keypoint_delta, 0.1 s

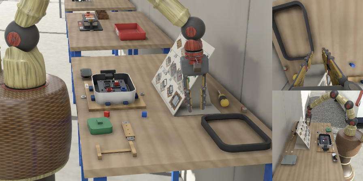R 217 571 1474, 9 100 3, -99 9 -5, 34. Base. Camera 658, 0 33 94, 100 -1 0

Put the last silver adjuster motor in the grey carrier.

R557505512505499498505501499 B500500500
